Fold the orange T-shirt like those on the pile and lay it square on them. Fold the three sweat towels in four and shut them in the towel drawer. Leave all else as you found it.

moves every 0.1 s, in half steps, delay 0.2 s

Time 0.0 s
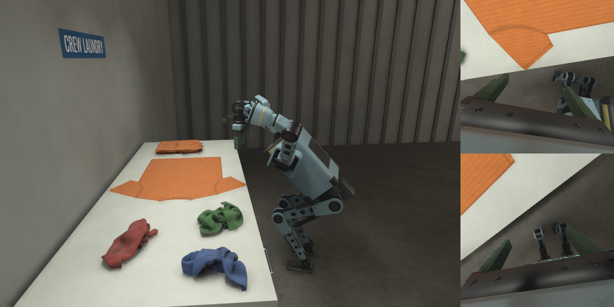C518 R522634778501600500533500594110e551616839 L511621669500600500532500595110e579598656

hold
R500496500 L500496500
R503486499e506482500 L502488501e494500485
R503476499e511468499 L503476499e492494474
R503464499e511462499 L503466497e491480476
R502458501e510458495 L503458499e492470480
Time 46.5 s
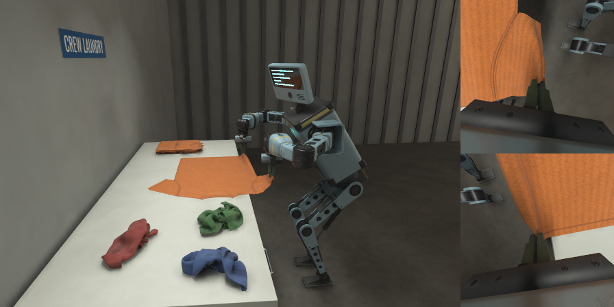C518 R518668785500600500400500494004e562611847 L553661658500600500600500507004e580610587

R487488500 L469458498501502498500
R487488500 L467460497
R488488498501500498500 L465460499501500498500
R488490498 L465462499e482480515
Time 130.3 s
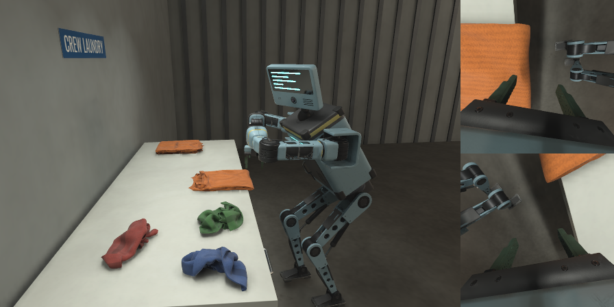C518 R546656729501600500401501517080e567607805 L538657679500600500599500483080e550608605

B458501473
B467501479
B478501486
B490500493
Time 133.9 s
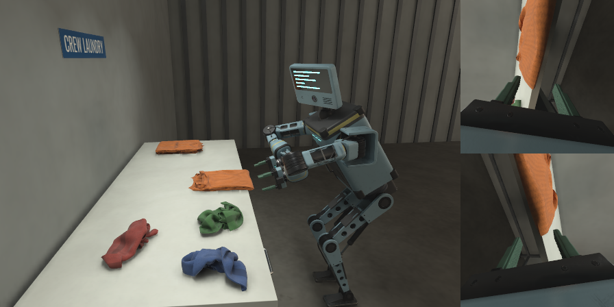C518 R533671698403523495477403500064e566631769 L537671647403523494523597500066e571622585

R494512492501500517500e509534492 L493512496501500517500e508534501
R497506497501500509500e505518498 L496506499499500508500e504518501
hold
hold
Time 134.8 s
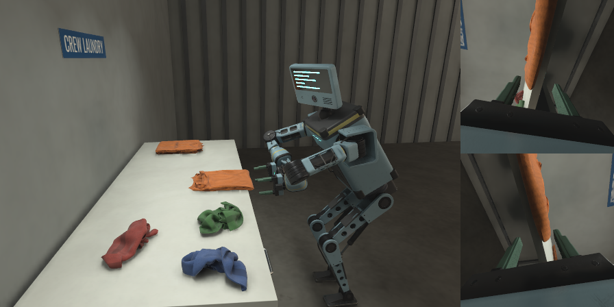C518 R531674696401509494491400499064e567638767 L534674646401509494509600500056e574631584

R471498499 L471500499e515520482
R472500497500500500485 L471500499500500500495e513518486
R472500497 L472500497e507508492
R473500497500500500497 L473500497
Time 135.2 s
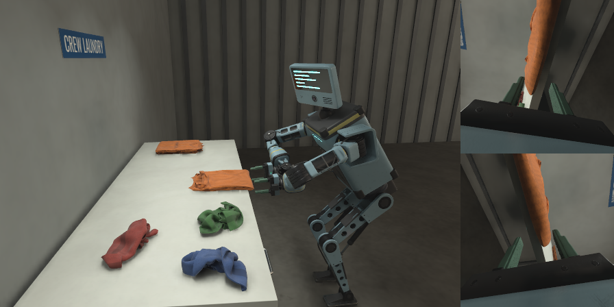C518 R525674696401509494491400499055e567637767 L528674646401509494509600500046e577635580

R479502499 L479500499
R485500499 L485500499
R492500499 L492500499
L498500499500500500497
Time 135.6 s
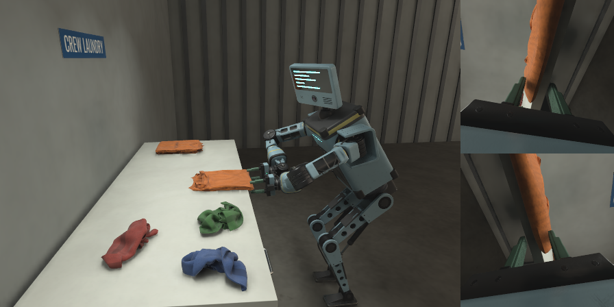C518 R520674695401509494491400499045e567636767 L523674645401509494509600500046e577634580

L500500500500500500497
hold
hold
hold
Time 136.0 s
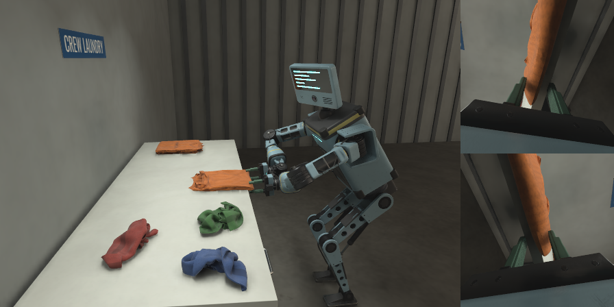C518 R519674695401509494491400499045e567636767 L522674645401509494509600500043e577634580

R500500500500500500460 L500500500500500500460
R500500500500500500460 L500500500500500500460
R500500500500500500460 L500500500500500500471
R500500500500500500472
hold
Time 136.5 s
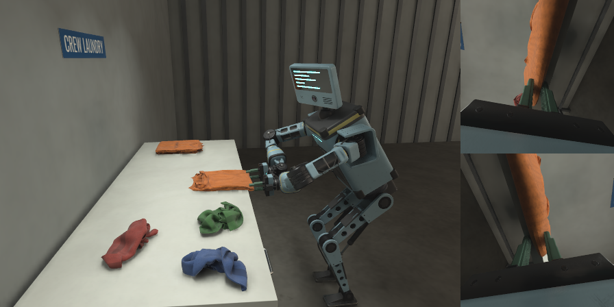C518 R519674695401509494491400499014e567636767 L522674645401508494508600500008e577634580

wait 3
R500500500 L502502501
R500488500 L502490501
R499474502 L500476500
R498458499 L498460499
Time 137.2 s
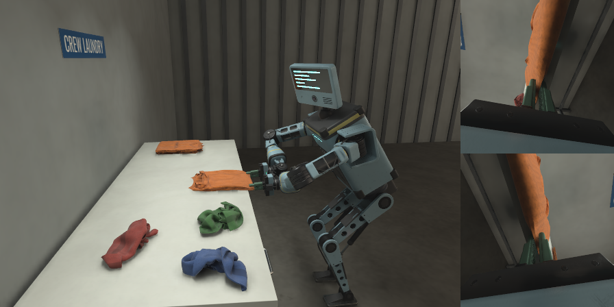C518 R519674695401509494491400499009e567636768 L522673645401508494508600500008e577634580

R498446499e493468508 L498448499e494468492
R497444501501500498500e492464510 L498444499501500498500e494462492
R496446501499500496500e496464511 L496444501501500496500e496464488
R492448499500500494500 L492446499500500494500e499464489
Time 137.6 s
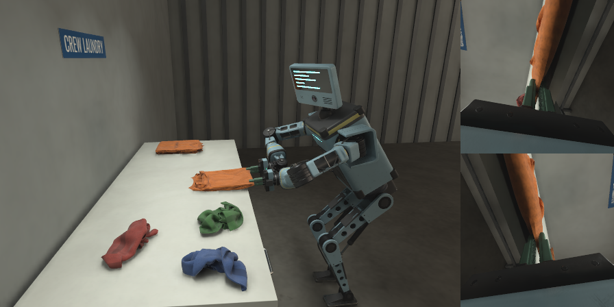C518 R519664695401509494491400499008e565629770 L522664645401509494509600500008e576627577

R488448498501500492500 L488448498501500492500e499462489
R485448499501500492500 L484450499501500492500
R483450501501500492500 L481450500501500492500
R479450499501500492500 L479448499501500492500
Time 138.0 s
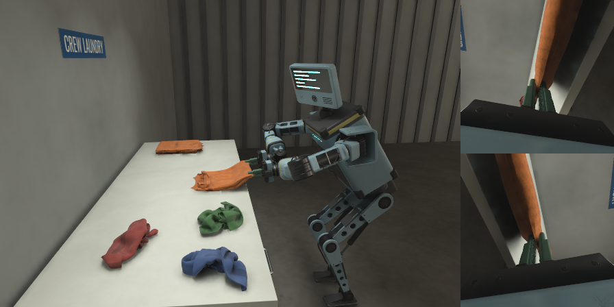C518 R517652695401515494485401499009e565621772 L520652645401515494515599501008e576619575

R480450497501500492500 L482450498501500492500
R480450497501500492500e499460504 L482450498501500492500e502460494
R481450500501500492500e501458504 L479450499501500492500e501458498
R481450500501500492500 L480450497501500492500
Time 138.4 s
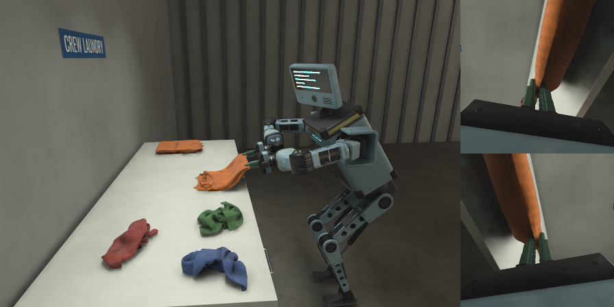C518 R512641695403522494478402499008e564614773 L516641645403522494521598501008e576611573

R481452500501500490500 L482450498501500492500
R480452497501500492500 L482450498501500492500
R480450497501500492500 L479450499501500492500
R479450499501500492500 L477450499501500492500
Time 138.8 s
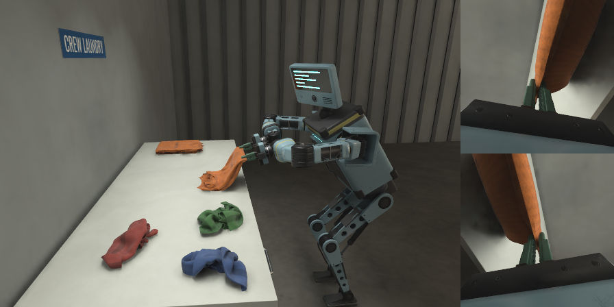C518 R508630694404529494472404499008e565606774 L511630645404528494528596502008e577604572

R479450499501500492500e503462499 L479452499501500492500e501464504
R477450499503500492500 L479450499501500492500
R479450499503500492500 L480450497501500492500
R479452499501500492500 L478450497501500492500
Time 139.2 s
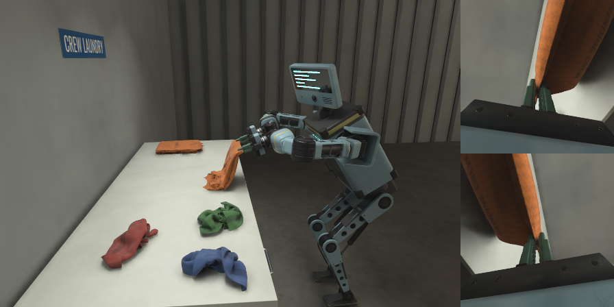C518 R503619694406534494466406498008e565598773 L506619644406534494534594502008e577597573

R478452497501500492500 L479452499499500491500
R477450499501500492500 L479450499499500491500
R479450499501500492500 L479450499501500492500
R479448499500500494500 L479450499501500492500e502470511
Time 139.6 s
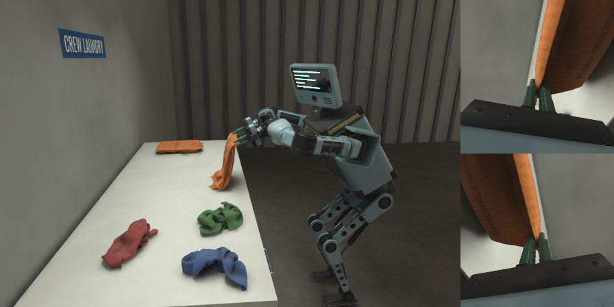C518 R498608694409541494459409497008e565593771 L502608644409540494540591502008e577591575

R479450499500500494500 L480452497501500492500e501470517
R479450499501500492500 L478450497501500492500e501472517
R479452499501500492500 L477450499500500494500e500474519
R477450499500500494500 L479450499500500494500
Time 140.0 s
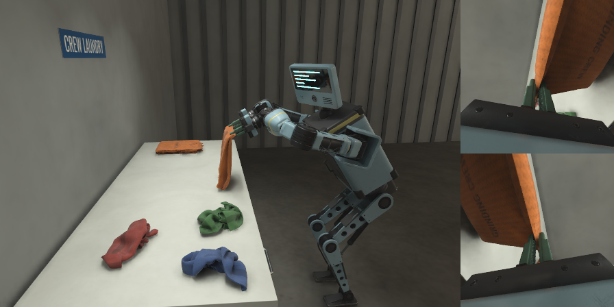C518 R494597693411546494454411497008e566587768 L497597644412547495546589503008e578585578

R477450499502500494500e502470475 L479452499501500492500
R479450499503500492500e505466474 L480450497501500492500
R480450497501500492500 L479450499500500494500
R477450499500502494500 L477452499500500494500
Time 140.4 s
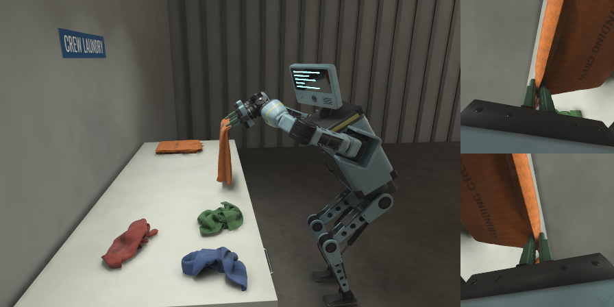C518 R489586693414551495449414496008e566581762 L492586643415552495552586503008e577579584

R479452499500502494500 L480452497500500494500
R484462499500500494500 L484462499502500494500
R490474499 L490474499501498496500
R496488501 L496486499
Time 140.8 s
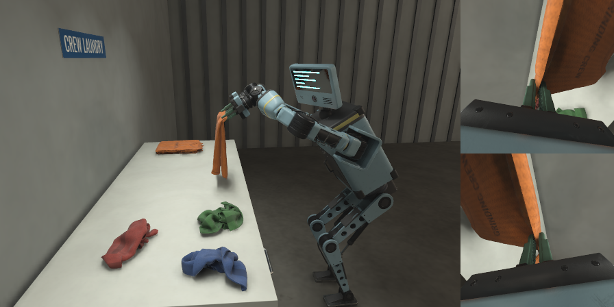C518 R484576693418556495444417497008e566576755 L488576643418556495556583503008e577575591

hold
hold
hold
R500500500501500498500
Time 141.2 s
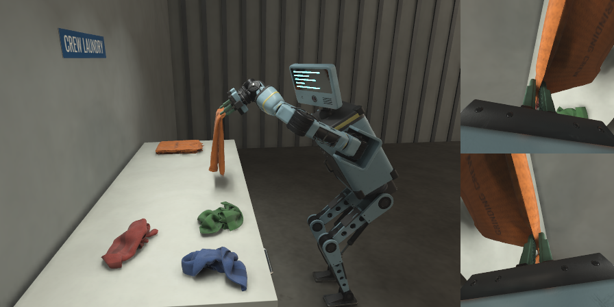C518 R484574693418557495443418497008e566575754 L487573643418557495557582504008e577574592

hold
L498500499
hold
L498500499
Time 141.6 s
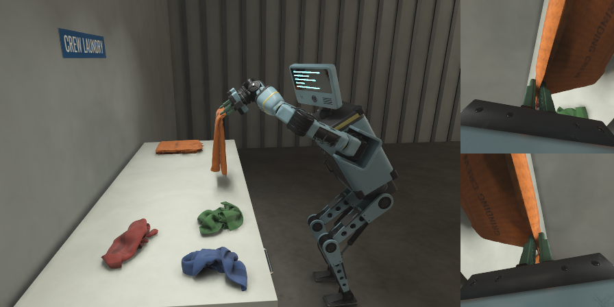C518 R483574693418558495442418496008e566575754 L487574643418557495557582504008e577574592

hold
hold
hold
hold
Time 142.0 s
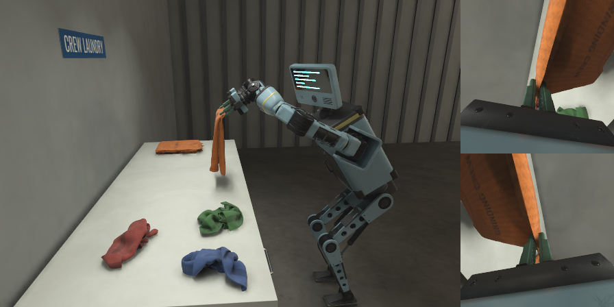C518 R483574693418558495442418496008e566575754 L486574643418557495557582504008e577574592

hold
hold
hold
hold
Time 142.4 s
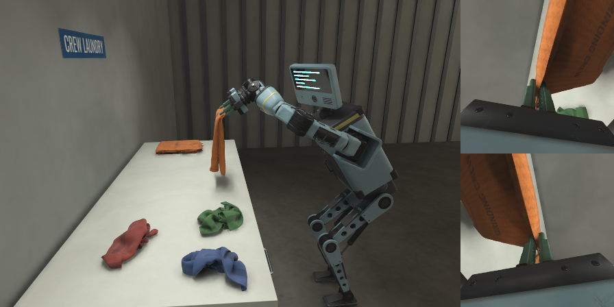C518 R483574693418558495442418496008e566575754 L486574643418557495557582504008e577574592

hold
R513500505 L516500503
R531498508 L533500507
R549498512 L551498513e513486481
R558498516500498500500 L561498514501498498500
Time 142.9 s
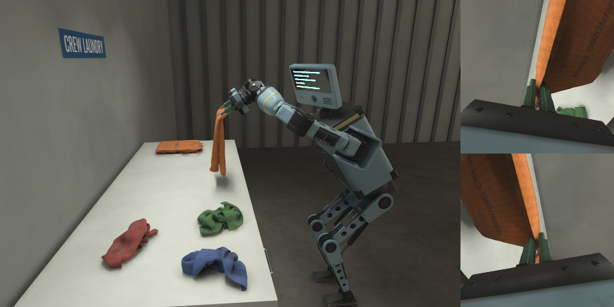C518 R486574694418557495443418496008e567575756 L490574644418557495557582504008e577574590

R562498517 L564498516
R562500517501498498500e516492539 L564498516
R562502517e517490536 L564500516
R562500517e516494533 L564500516500498500500
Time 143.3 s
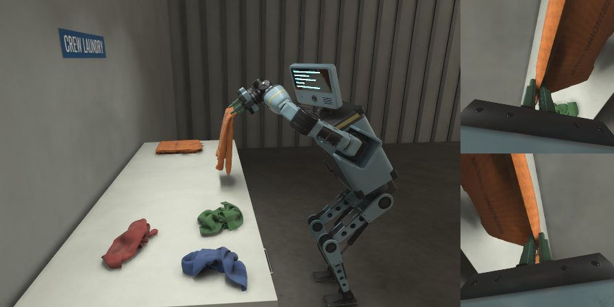C518 R500573697418557494443418496008e570574766 L503573647418557494557582504008e580571586

R562500517501498498500e516496533 L564498516
R562500517e517494531 L564498516499498497500
R562500517 L564498516499498497500
R560500516 L564500516501498498500
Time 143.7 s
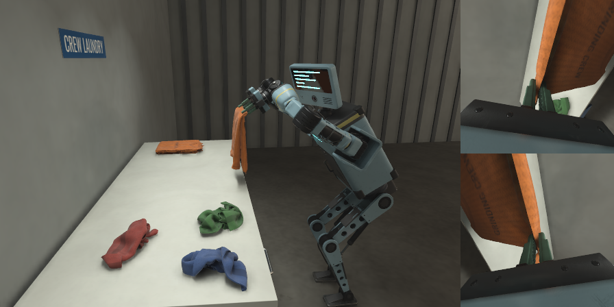C518 R514573701418557493443418495008e574573773 L518573650418557493557582505008e583568585

R560500516501498498500 L564500516
R562500517 L564498516500498500500
R562500517 L564498517e512478508
R560498516 L562500517501498498500e513476511
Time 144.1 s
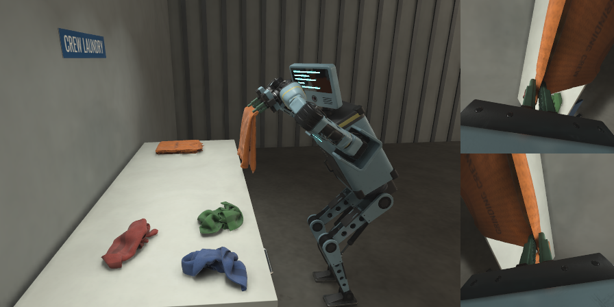C518 R527573704418557492443418494008e577572779 L532573654418557492557582506008e584565585

R547498512500498500500 L549500510
R531500508 L533500507
R513502505 L515500505
R504500501 L504500501
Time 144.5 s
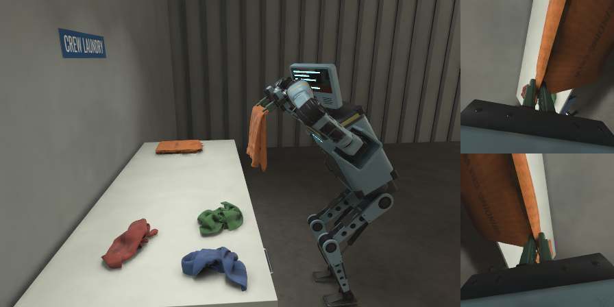C518 R538573707418557491443418494008e580571783 L543573657419557492557582506008e586561587

hold
hold
hold
hold
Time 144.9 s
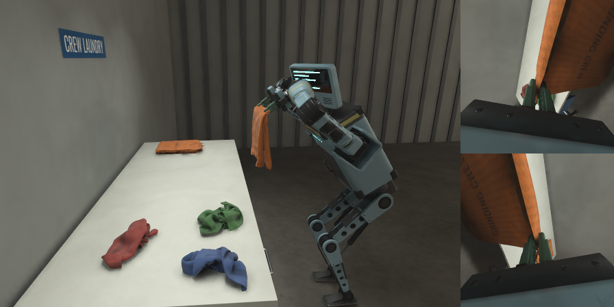C518 R538573707419557491443418494008e580571783 L544573657419558492557582506008e586561587

hold
B501499500
B502497500
B503495500
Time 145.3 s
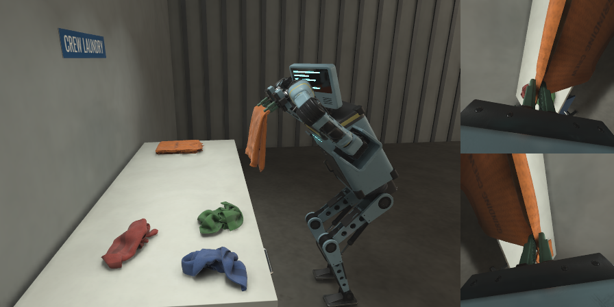C518 R538573707418557491443418494008e580571783 L544573657419558492557582506008e586561587

B503493500
B504491500
B506489499
B507487499
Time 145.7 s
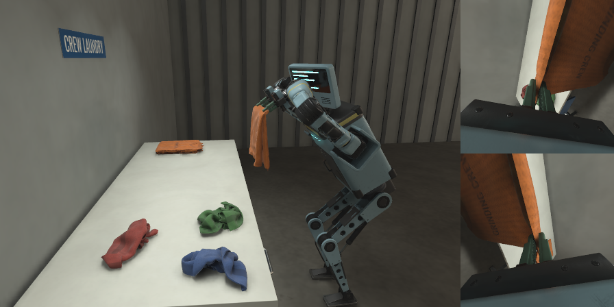C518 R537573710419557491443418494008e578571786 L542573660419558492557582506008e585561590

B508485499
B509482500
B510480500
B511479499
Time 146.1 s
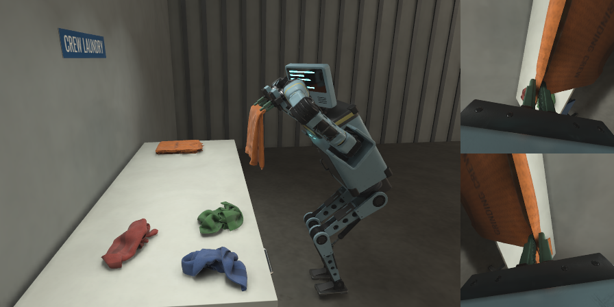C518 R533573716418557491443418494008e575571792 L538573666419558492557582506008e581561597

B512477499
B513475499
B514474499
B515473499
